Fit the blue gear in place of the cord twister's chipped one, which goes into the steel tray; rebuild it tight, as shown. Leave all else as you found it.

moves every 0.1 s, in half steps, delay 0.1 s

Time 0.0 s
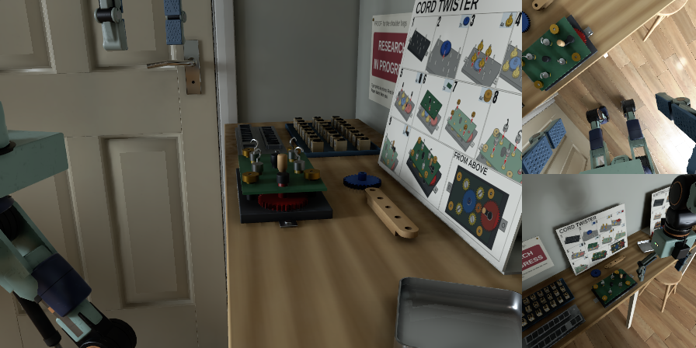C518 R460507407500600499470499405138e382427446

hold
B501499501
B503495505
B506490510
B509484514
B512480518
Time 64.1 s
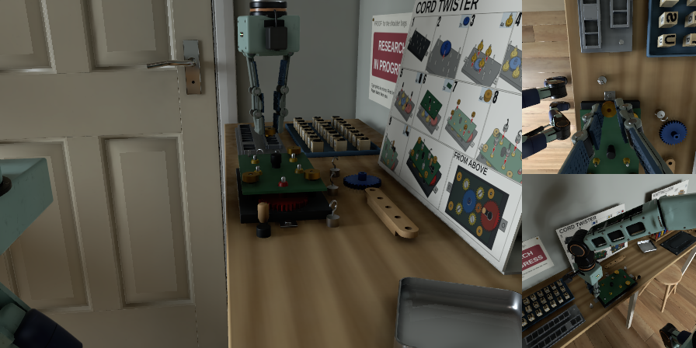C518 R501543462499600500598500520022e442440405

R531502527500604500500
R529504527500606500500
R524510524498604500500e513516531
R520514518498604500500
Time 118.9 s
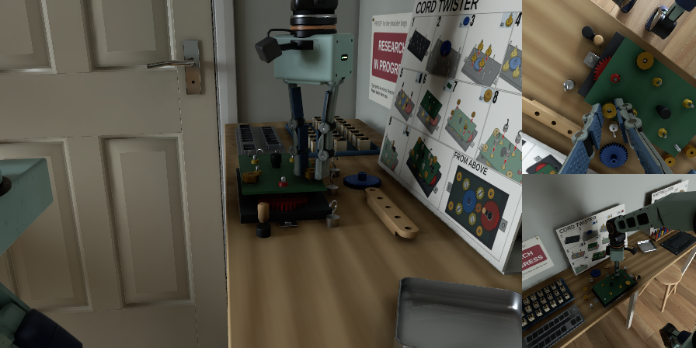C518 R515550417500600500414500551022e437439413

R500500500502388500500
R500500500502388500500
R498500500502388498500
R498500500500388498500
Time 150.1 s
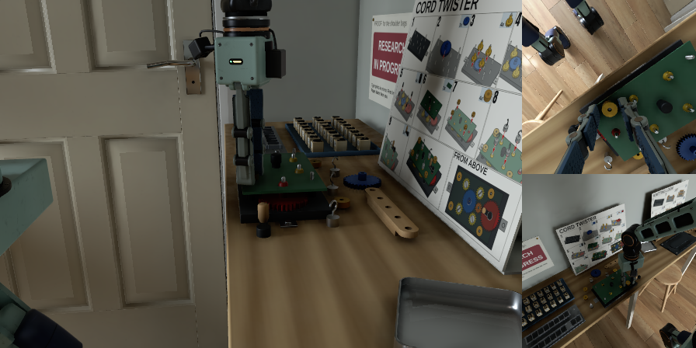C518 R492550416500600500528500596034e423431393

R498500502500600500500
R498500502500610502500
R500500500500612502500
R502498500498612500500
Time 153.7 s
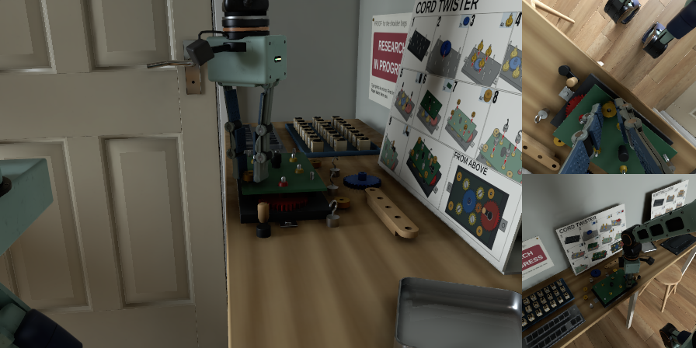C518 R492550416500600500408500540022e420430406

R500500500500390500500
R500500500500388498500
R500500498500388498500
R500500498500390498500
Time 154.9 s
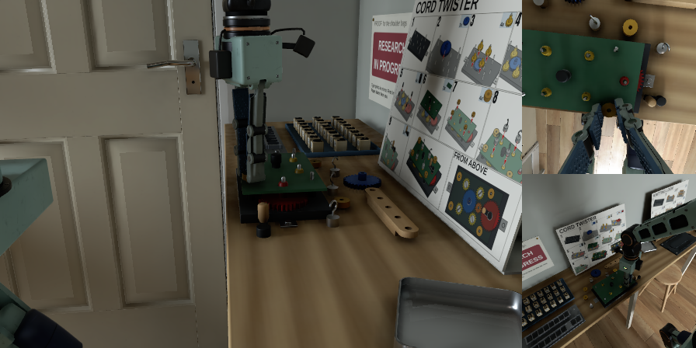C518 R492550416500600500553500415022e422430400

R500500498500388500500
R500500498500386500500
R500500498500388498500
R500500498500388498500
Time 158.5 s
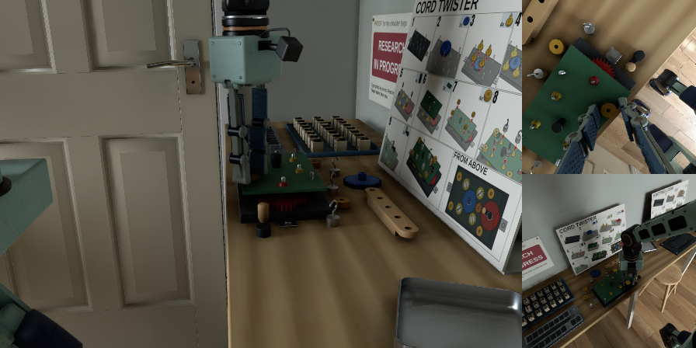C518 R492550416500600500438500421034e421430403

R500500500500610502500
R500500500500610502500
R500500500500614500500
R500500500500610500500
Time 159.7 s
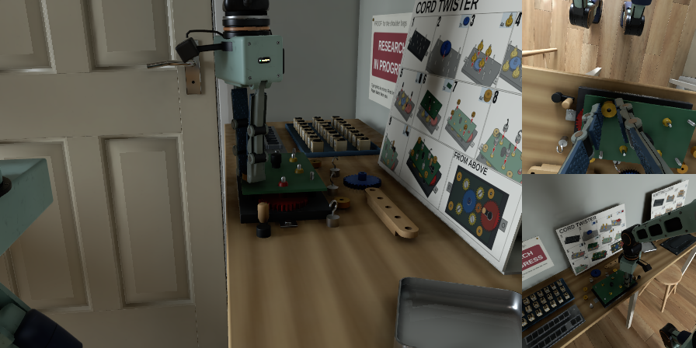C518 R492550416500600500452499588022e420430408

hold
R500500498500476498500
R500500498500430498500
R500500498500400500500
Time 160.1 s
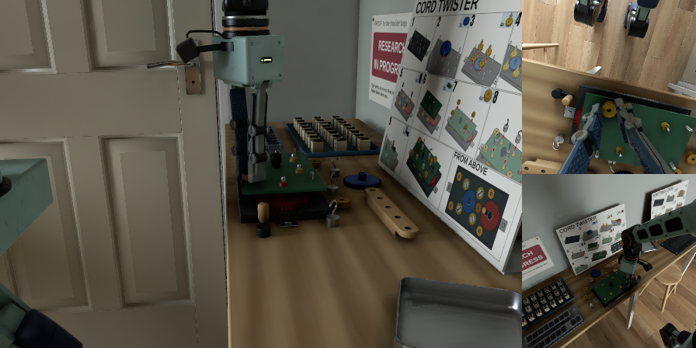C518 R492550416500600500432500574022e420430408

R500500498500390500500
R500500498500390498500
R500500498500388498500
R500500498500388498500
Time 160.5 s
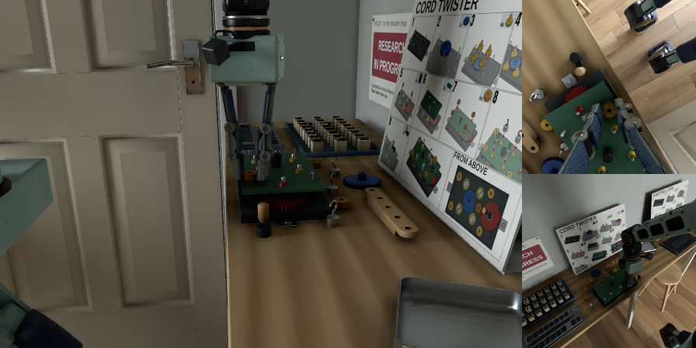C518 R492550416500600500400500510022e420430406

R500498498500388498500
R500498498500388498500
R500500498500388498500
R500500498500390498500
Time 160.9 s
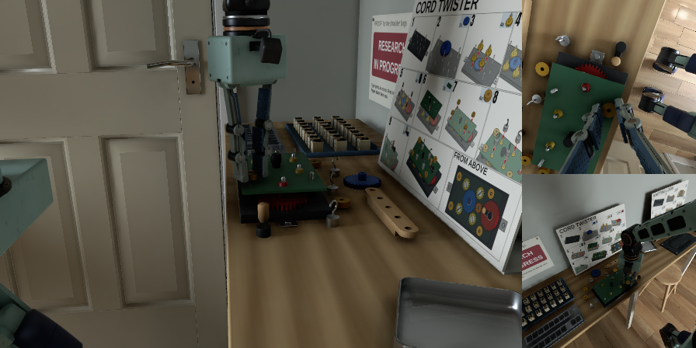C518 R492550416500600500427500432022e421430404

R500500498500388498500
R500500498500388500500
R500500498500388500500
R500500498500388500500
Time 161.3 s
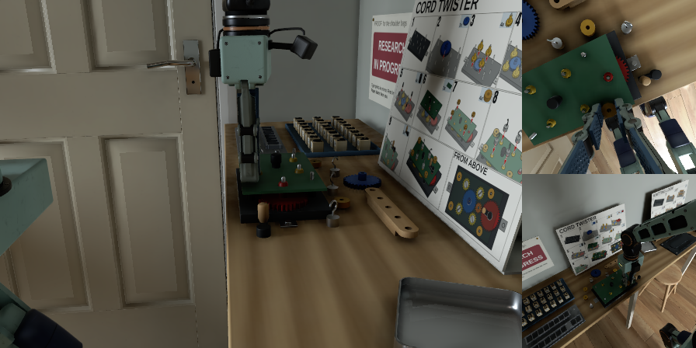C518 R492550416500600500502500400022e421430402

R500498498500388500500
R500498498502388500500
R500498498502388500500
R500500498500388498500
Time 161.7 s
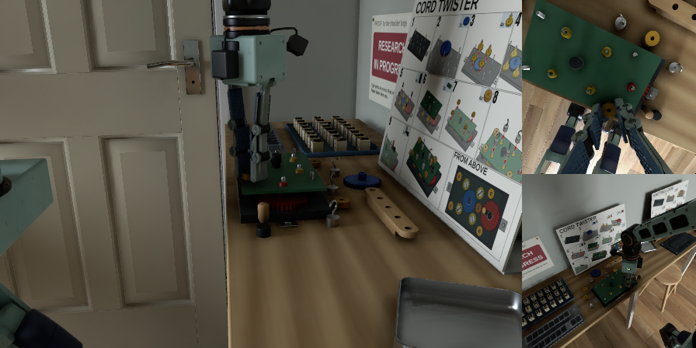C518 R492550416500600500577500436022e422430400

R500500498500388498500
R500500498500390500500
R500500498500388500500
R500500498500386498500
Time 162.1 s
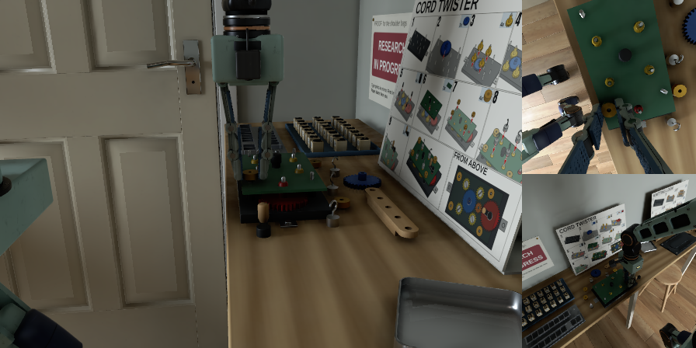C518 R492550416500600500599500514022e422430398

R500500498500388498500
R500500498502390500500
R500500498502390500500
R500500498500414498500
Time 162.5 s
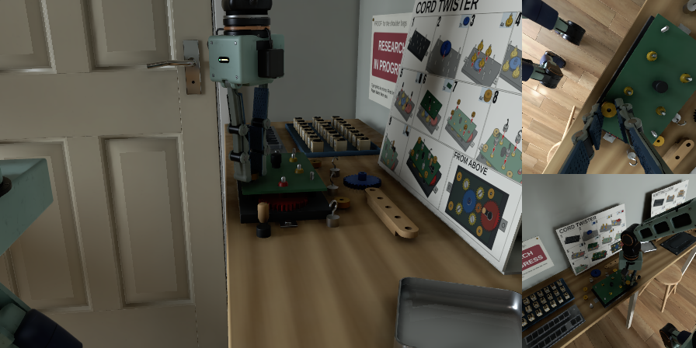C518 R492550416499600500555500584022e423430395

R500500498500458498500
hold
hold
R500500498500500500512
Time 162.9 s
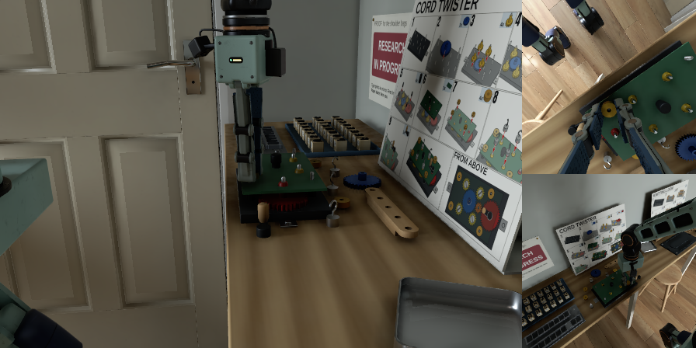C518 R492550416500600500528500596022e423430394

hold
hold
hold
R500500502500510500500
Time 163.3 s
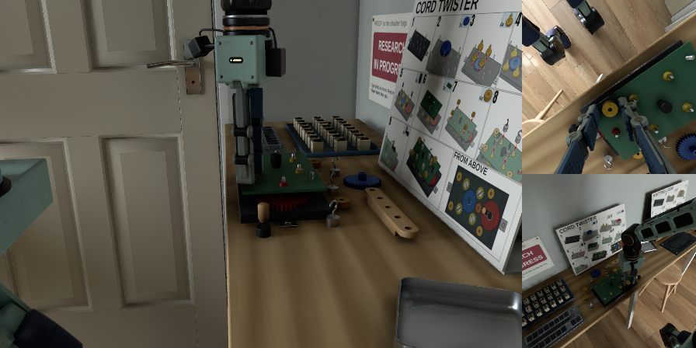C518 R492550416500600500528500596034e423430394

R500500502500550500500
R500498500500592500500
R500498500500610500500
R500500500500614500500
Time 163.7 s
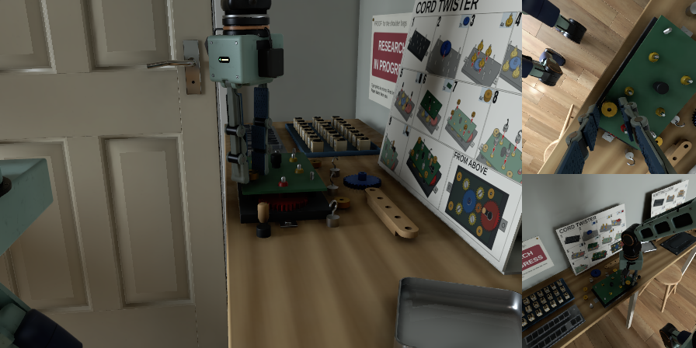C518 R492549416500600500569500572034e422430395

R500502500500612502500
R500500500500614502500
R500500500500616502500
R500500500498614500500
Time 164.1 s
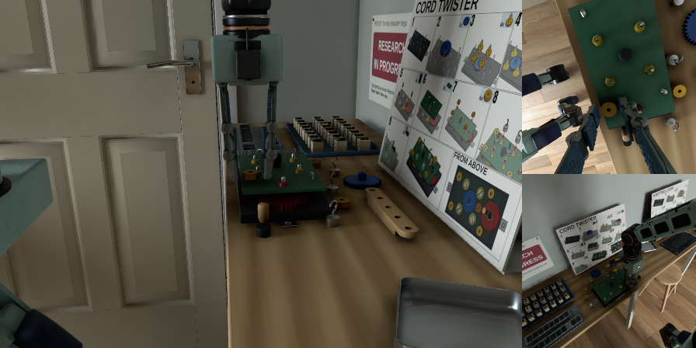C518 R492550416500600500600500494034e422430398

R500500500498614500500
R500500500500614500500
R500500500500612502500
R500500500500612502500
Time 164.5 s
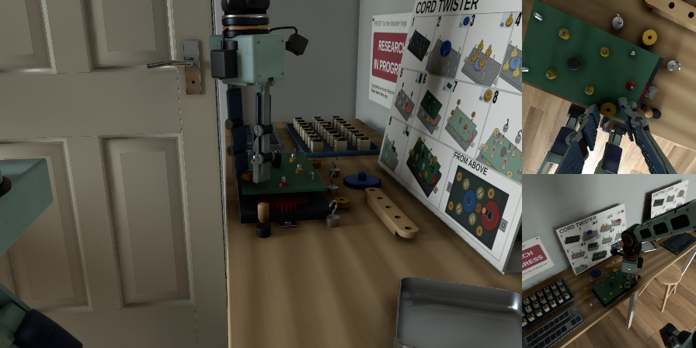C518 R492550416500600500560500420034e421430400

R500500500500614500500
R500500500500616500500
R500500500500616500500
R500500500500616502500
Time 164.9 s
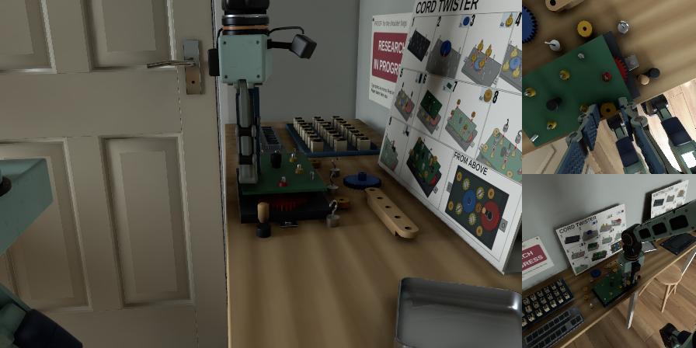C518 R492550416500600500477500403034e421430402

R500500500500614502500
R500500500500608500480
R500500502500566500500
R500500500500522500500
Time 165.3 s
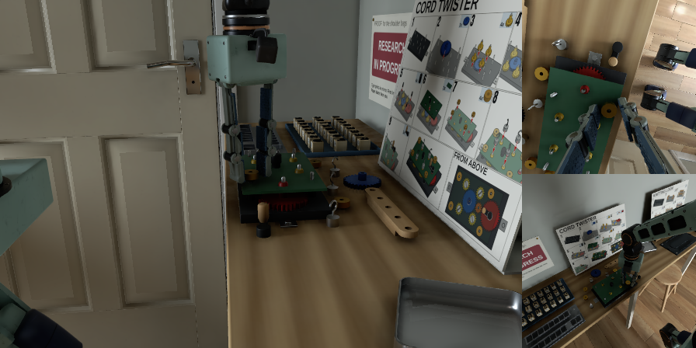C518 R492550416500600500414500449029e420430404

hold
hold
hold
R500500500500490500500
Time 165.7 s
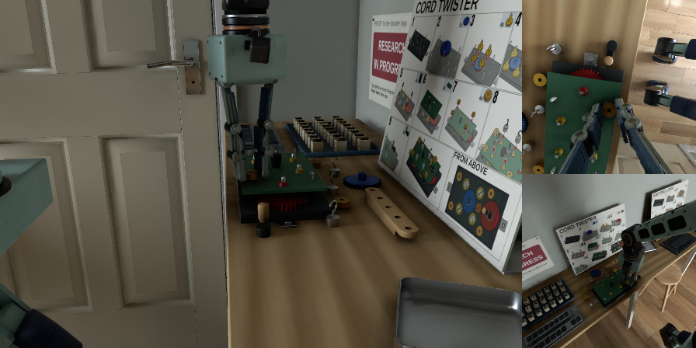C518 R492549416500600500412500453022e420430404

R500500500500450500500
R500500498500406500500
R500500498500388498500
R500500498500384498500
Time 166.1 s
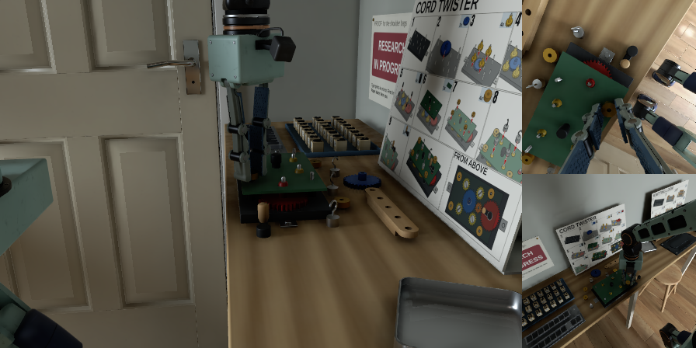C518 R492549416500600500444500417022e421430403

R500500498500384498500
R500500498500382500500
R500500498500382500500
R500500498500382500500
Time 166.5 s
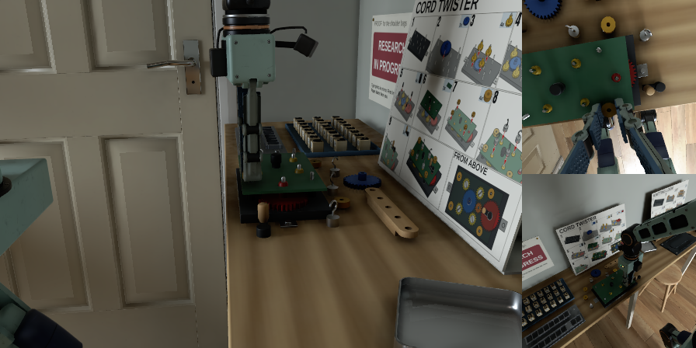C518 R492549416500600500529500404022e421430401

R500500498500384498500
R500500498500384498500
R500500498500384500500
R500500498500384500500
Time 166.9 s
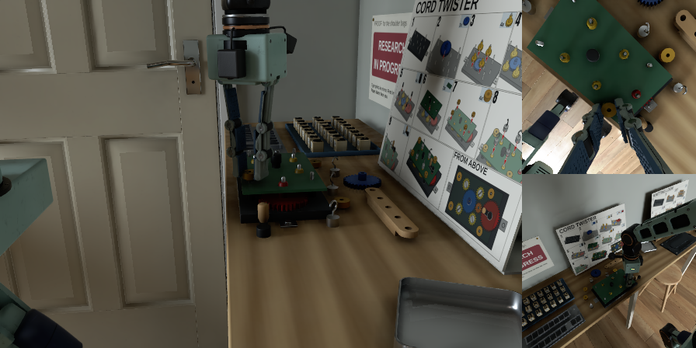C518 R492549416500600500593500462022e421430399

R500500498500384498500
R500500498500384498500
R500500498500384500500
R500500498500382500500
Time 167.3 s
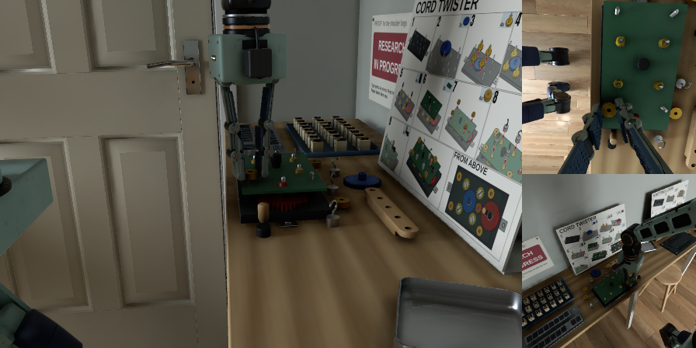C518 R492549416500600500582501557022e422430396

R500500498502384498500e502502480
R500500498502392498500
R500494500500430500500
R500490500
